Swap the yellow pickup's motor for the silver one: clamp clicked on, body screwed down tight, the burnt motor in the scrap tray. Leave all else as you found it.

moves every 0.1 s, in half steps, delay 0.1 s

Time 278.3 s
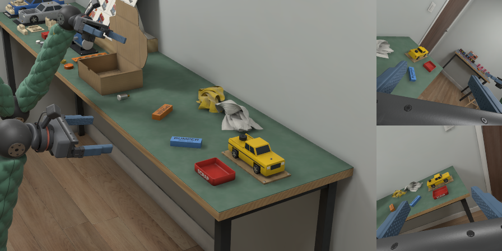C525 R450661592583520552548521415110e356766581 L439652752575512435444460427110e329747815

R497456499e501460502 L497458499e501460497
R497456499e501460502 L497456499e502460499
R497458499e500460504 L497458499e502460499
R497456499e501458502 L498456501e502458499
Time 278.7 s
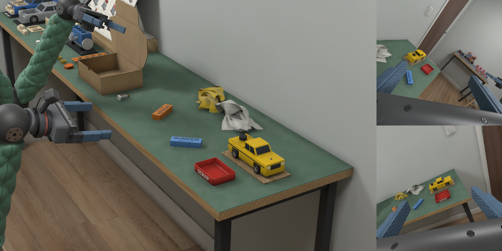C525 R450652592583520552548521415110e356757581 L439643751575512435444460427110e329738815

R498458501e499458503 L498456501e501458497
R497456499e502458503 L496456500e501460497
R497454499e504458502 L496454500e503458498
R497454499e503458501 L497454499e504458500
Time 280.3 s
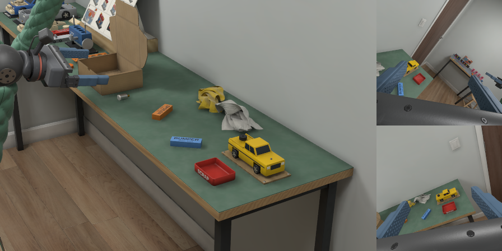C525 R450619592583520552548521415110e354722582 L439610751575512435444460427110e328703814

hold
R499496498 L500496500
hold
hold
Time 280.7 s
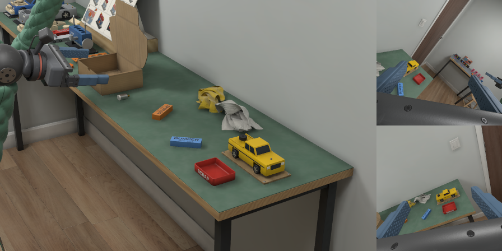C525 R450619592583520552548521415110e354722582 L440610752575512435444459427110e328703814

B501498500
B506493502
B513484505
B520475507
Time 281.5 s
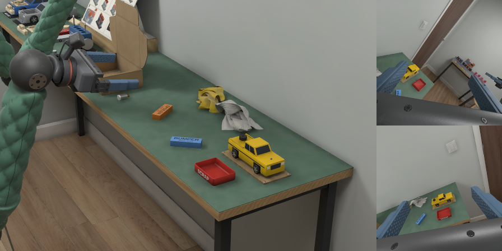C525 R469619583582520554550521416110e371721572 L454610742577512438447459426110e339703803

B541448514
B541449514
B540450513
B539451513
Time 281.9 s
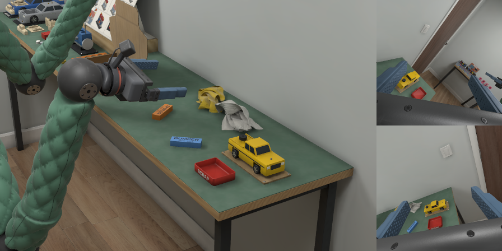C525 R495619573579520558554521418110e397721558 L473610731580512441450460423110e355703788

B536455512
B532460510
B526468508
B518476506
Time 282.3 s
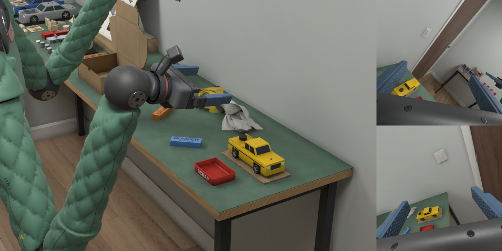C525 R517620565577520560557521420110e420721546 L490610722582513444453460422110e370703774

B511485504
B505493502
hold
hold
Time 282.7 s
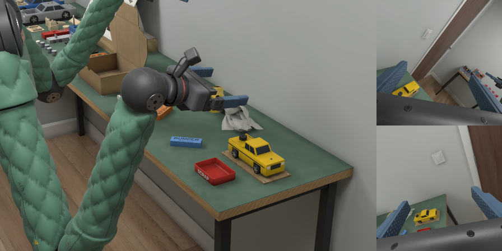C525 R523619563577520561557521421110e429721542 L494609720582512445453460421110e375703770

hold
hold
hold
hold
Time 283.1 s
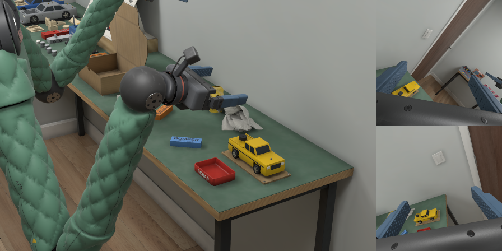C525 R523619563577520561557521421110e429721542 L494610720582512445453459421110e376703769

hold
hold
hold
L501504497503502501500
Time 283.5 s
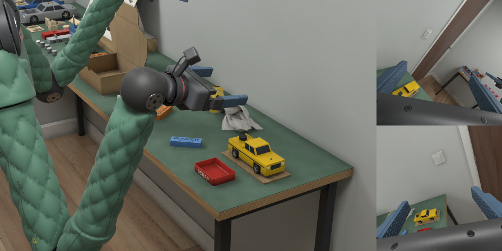C525 R523619563577520561557521421110e429721542 L494610720582512445453460421110e376703770

L508514493506504503500
L515528486513508506500
L521540481518512508460
L526552478524516509460
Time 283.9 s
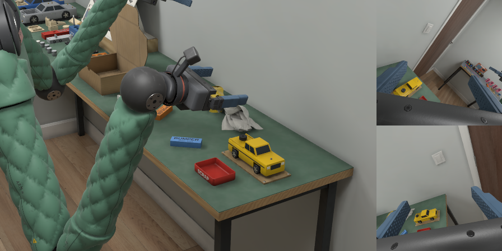C525 R523619563577520561557521421110e429721542 L497614718579519442451463421110e377701772

L532562475528518512460
L532564475529518513460
L532564475529518513460
L533564474529518513466e546472515
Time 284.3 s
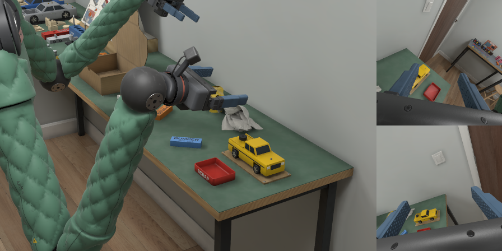C525 R523619563577520561557521421110e429721542 L504628713569537438443474422067e381696778

L533562474529518513500e549476508
L532562475529518513500e551474507
L531562477528518512500e550474506
L531562477528518512500e554474501
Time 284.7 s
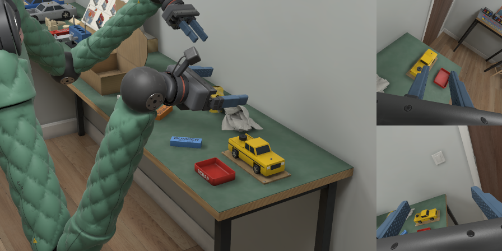C525 R523619563577520561557521421110e429721542 L512642708556557439435485426036e390690781

L531562477529518513500e559474498
L532560479529518513500e560474495
L532560479528518512500e559476491
L534560478530518512500e562476487
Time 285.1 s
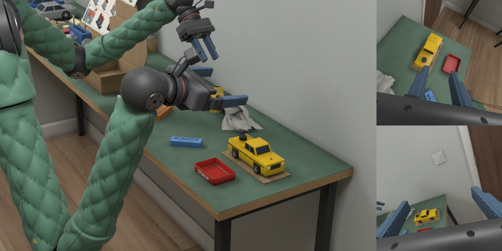C525 R523619563577520561557521421110e429721542 L520657703541574446426493433036e401684781

L532560479530518512500e562478483
L532560479528518512500
L531560482528516512500
L531560482529518513500
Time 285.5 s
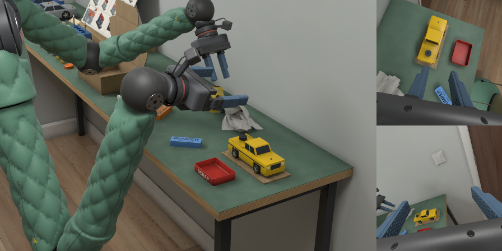C525 R523619563577520561557521421110e429721542 L527671698527587459418499443036e413679778

L532558484529518513500
L533558481528518512500
L531558482529518511500
L532556484529518511500e563482457
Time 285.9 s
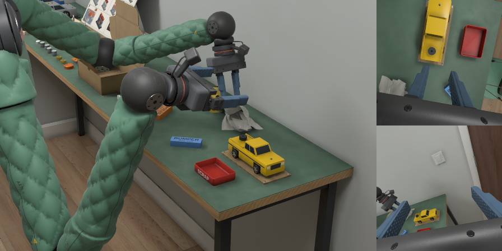C525 R523619563577520561557521421110e429721542 L535684694513596476411501455036e426674773

L532554484528518512500
L529550486525516511500
L523542489521514508500
L517526493515510505500
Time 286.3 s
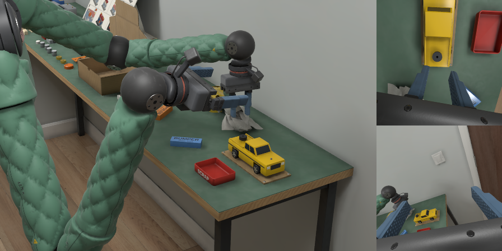C525 R523619563577520561557521421110e429721542 L542697691503600494406501467036e438670765

L509514495509506504500e527480487
L502504499e517482497
hold
hold
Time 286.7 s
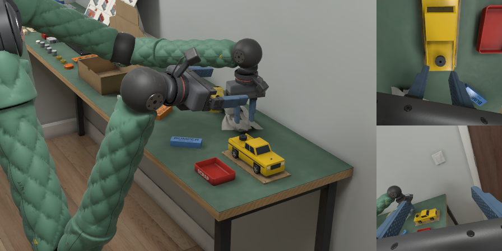C525 R523619563577520561557521421110e429721542 L544700690500600500404500471036e443666763

hold
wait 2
L497496502
L497494502
hold
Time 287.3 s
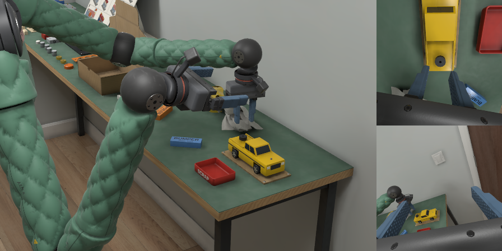C525 R523619563577520561557521421110e429721542 L544700690500600500404500471036e443666763

hold
hold
L496498500500542500500
L496498500500586500500
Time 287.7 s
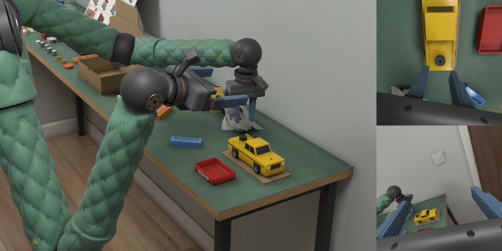C525 R523619563577520561557521421110e429721542 L544700690500600500404500473036e443666763

L497496502500604500500e515460517
L498496501500602500500
L498496501500604500500
L498496501500602500500e513466511
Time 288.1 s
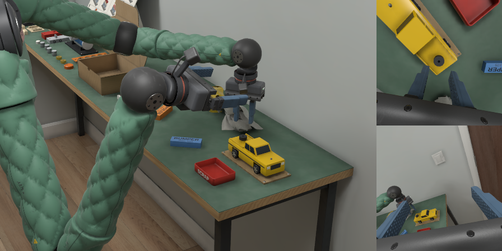C525 R523619563577520561557521421110e429721542 L544700690500600501412500547036e445658768

L497498502500602500500
L497496502498604501500
L498494501498602501500e512472505
L497500499500598500500
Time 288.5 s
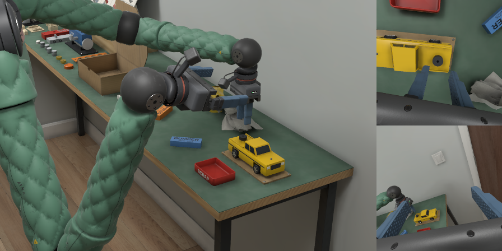C525 R523619563577520561557521421110e429721542 L544700690500600500470500595036e447650771

L500516500500572500500
L502532499500542500500
L503536498500528500500
L505530497500524500500
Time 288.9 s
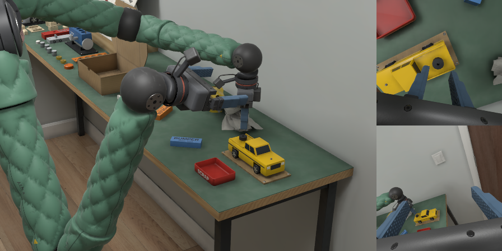C525 R523619563577520561557521421110e429721542 L545705690500600500516500599036e448647772

L502524496499516498500
L497520499
L497518502500500500500
L497516502
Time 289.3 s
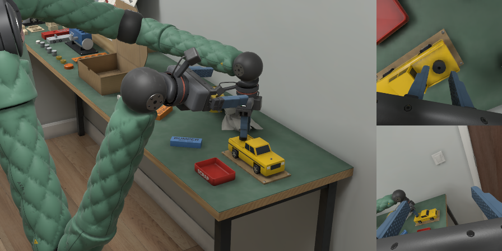C525 R523619563577520561557521421110e429721542 L545710689500600500525500597036e449648771

L497514499
L498508501
L498502501
hold
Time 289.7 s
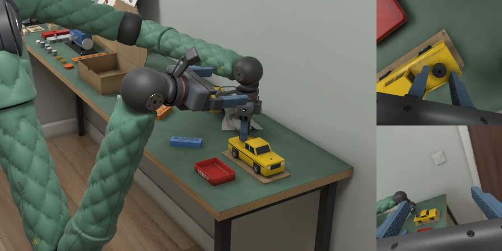C525 R523619563577520561557521421110e429721542 L546714689500600500525500597036e449649770

L497498502500500500476
hold
hold
hold
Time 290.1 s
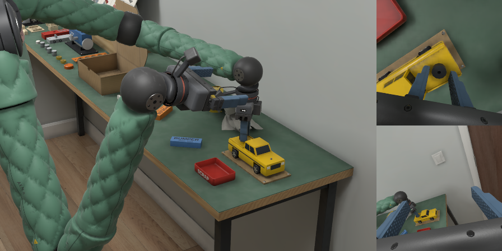C525 R523619563577520561557521421110e429721542 L545714689500600500525500597026e448650770

hold
hold
L500496504500492500500
L500496504500456500500e497520488
L499496503499416498500
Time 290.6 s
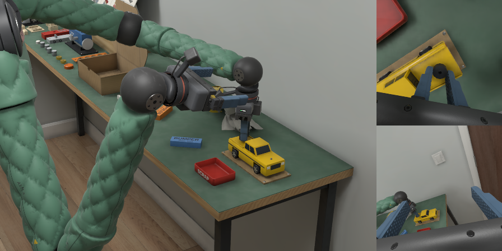C525 R523619563577520561557521421110e429721542 L545714689500600500523500597024e449650770

L499496503499396498500
L498496501499392498500e494540478
L499496498499394498500
L499496498500392500500
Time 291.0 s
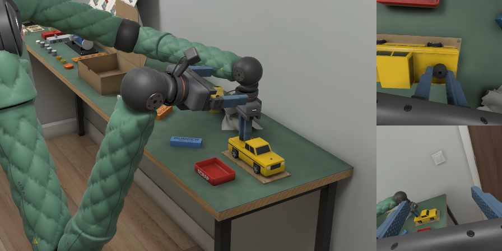C525 R523619563577520561557521421110e429722542 L545714690500600500456500590024e446657768

L500496496500394500500e494540469
L501496495501392497500
L503496494499392498500
L505496493498392497500e493544465
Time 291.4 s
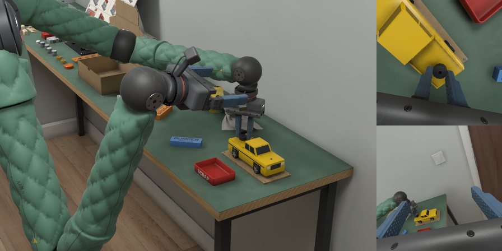C525 R523619563577520561558521421110e429721542 L544714690499600501405499531024e443665764

L508496493498392497500e491548461
L509496492498392497500e491546461
L512496493499390494500e492544458
L512496493499390494500e491544457
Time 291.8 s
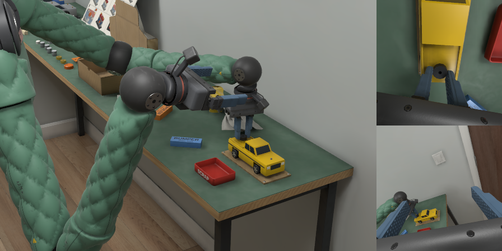C525 R522619563577520561557521421110e429721542 L543714690497600501411498455024e440674758

L512496497499392494500e491542457
L511496498499390494500e489544453
L512496500500392493500e489544449
L512496500500394493500e489542446
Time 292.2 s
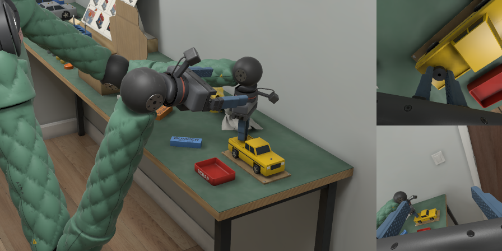C525 R523619562577520561557521421110e429721542 L544714689497600500471500404022e437683750

L510498501500394493500e490540443
L510498501501390495500e491540441
L510498501501392495500e491538438
L510498501501394495500e491536433
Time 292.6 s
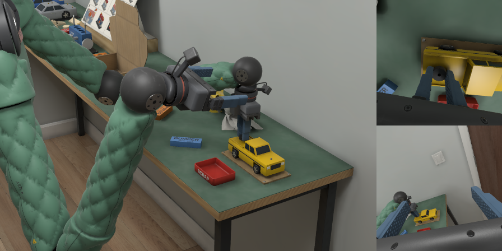C525 R523619563577520561557521421110e429721542 L544714689498600500548501413022e434693738

L511498503501392495500e491534429
L509498504501392495500e492530426
L509498504501394495500e497518451
L508498502501400495500e502506476
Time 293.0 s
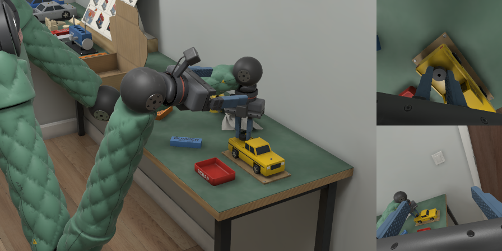C525 R523619563577520561557521421110e429721542 L544714689498600500596502473022e432701724

L509498504501402495500e505498493
L509498504501402495500e505496497
L509498504501426495500e504500491
L509498504501466495500
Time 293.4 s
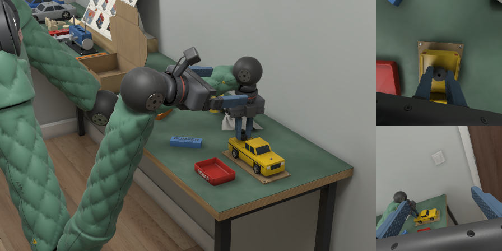C525 R523619563577520561557521421110e429721542 L544713689498600500590502544022e431702721

hold
L508498502501498495500
hold
L498498501500500500500
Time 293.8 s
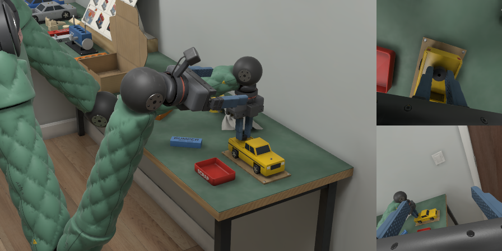C525 R523619563577520561557521421110e429721542 L544713689498600500582502557022e431703719

hold
hold
hold
hold
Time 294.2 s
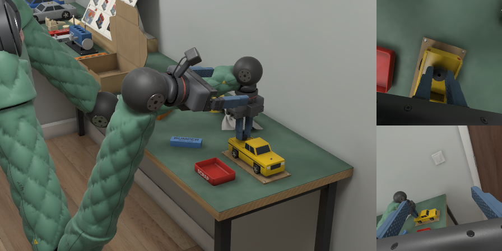C525 R523619563577520561557521421110e429721542 L544713689497600500582502557022e431703719

L496496500
hold
hold
hold
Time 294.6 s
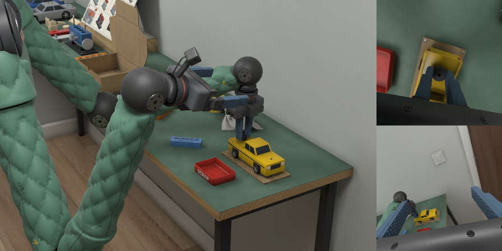C525 R523619563577520561557521421110e429721542 L544713689498600500582502557022e431703719

L503496501501504497511e511490510
L508498502501516495500e514480536
L510496501500550496500e527448593
L505496501499586498500e539408646
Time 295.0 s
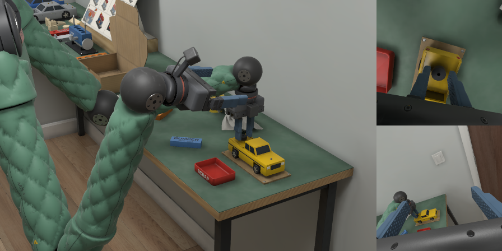C525 R523619563577520561557521421110e429722542 L545713689499600501585500553033e431701723

L500496504499604498500e546378658
L497498506498608501500e540394616
L499496505498608501500
L501494502500612500500
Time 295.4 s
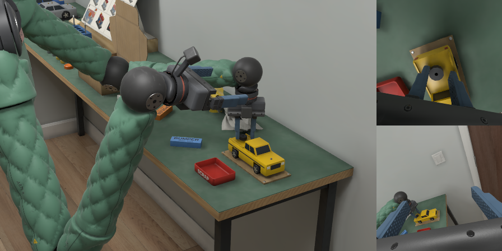C525 R523619563577520561557521421110e429721542 L545714689500600501599500487033e438681752

L497494499499610498500
L497494499497612499500
L497496502498610501500
L497496502500610500500e520462514
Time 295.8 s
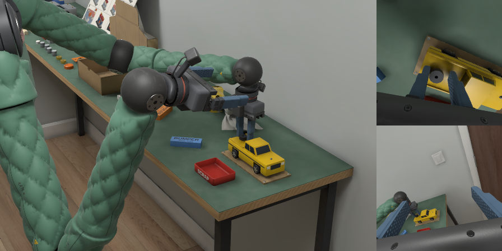C525 R523619563577520561557521421110e429722542 L545714689500600500557500418033e442670761

L498496501500610500500
L498496501500608500500
L497496502500610500500
L497496499498608501500
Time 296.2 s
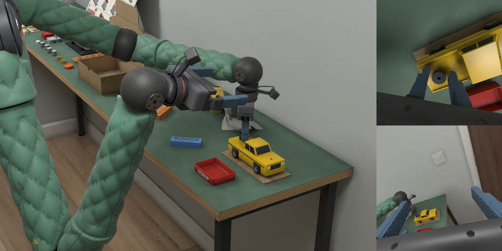C525 R523619563577520561557521421110e429722542 L546714689500600501478501402033e445661766

L497496499500610500500
L497498502500610500500
L497496502500610500500e515472503
L499496503500608500500
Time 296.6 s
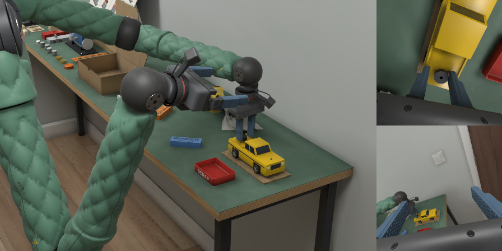C525 R523619563577520561557521421110e429722542 L545714689500600500414500449033e448653769

L499496503500610500500
L500496504500608500500
L499496503500610500500
L498496501500610500500
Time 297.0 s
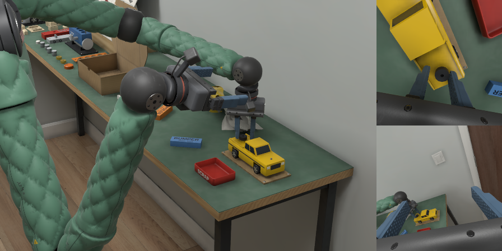C525 R523619563577520561557521421110e429722542 L545714689500600500404500527034e450646771

L497496499500608500500
L498496501500610500500
L497496499500610500500e512484493
L498496501500608500500
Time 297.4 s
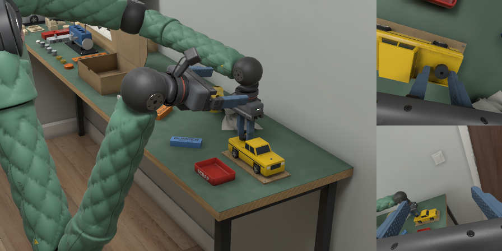C525 R523619563577520561557521421110e429722542 L545714689500600500454500589033e452639772

L497496502500610500500
L497496502500606500500
L498496501500570500500
L497498499500526500500
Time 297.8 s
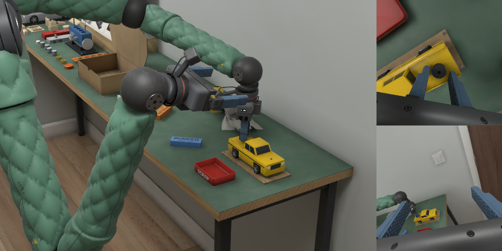C525 R523619563577520561557521421110e429721542 L545714689500600500532500595033e453634773

L496498500500504500500
L498496501500500500479
L498496501
hold
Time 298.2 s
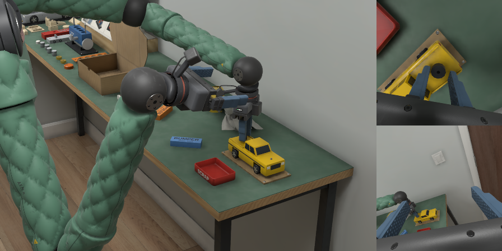C525 R523619563577520561557521421110e429721542 L545714689500600500543500590027e454634773

hold
L500498504500494500500
L500498504500458500500
L500496504502416499500
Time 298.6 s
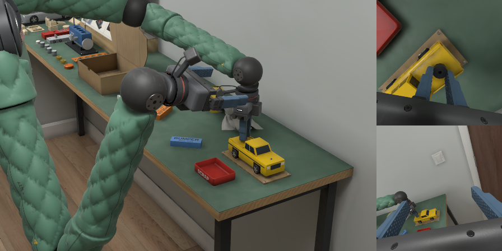C525 R523619563577520561557521421110e429721542 L545714689500600500541500591022e454634773

L499496505502394499500
L499496503501388497500
L498496501501390497500
L499496498499390498500
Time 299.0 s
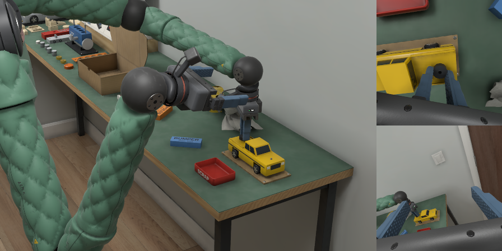C525 R523619563577520561557521421110e429721542 L545714689500600500472500596022e452638773

L499496498499388498500e495540484
L500496496499390498500
L501496495499388498500
L503496494499388498500
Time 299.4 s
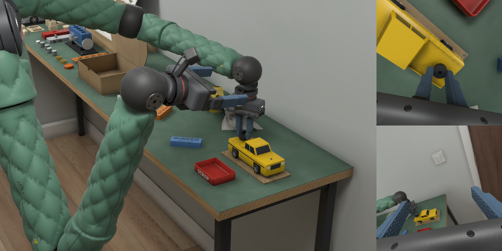C525 R523619563577520561557521421110e429722542 L545714690499600501411499546022e450644772

L507496492499390498500
L508496490498390497500
L511496491500390496500
L512496493499390494500e493542476
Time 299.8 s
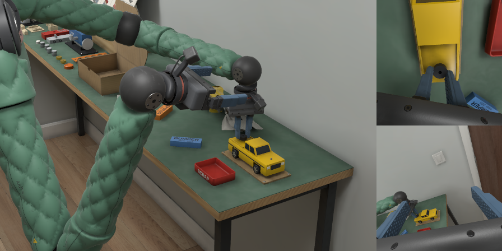C525 R522619563577520561558521421110e429722542 L544713690498600501406498465022e448651770

L514498492499386494500e490546476
L515498494498388492500e490544476
L518498494499390491500e490542476
L519498496500388493500
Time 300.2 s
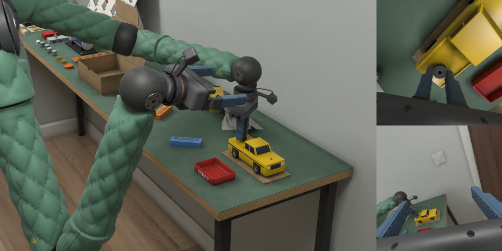C525 R522619563577520561557521421110e429721542 L543713690497600501461499408022e445659766

L520498498500388493500
L519498501502388492500
L514498501502388492500
L513496502502390492500
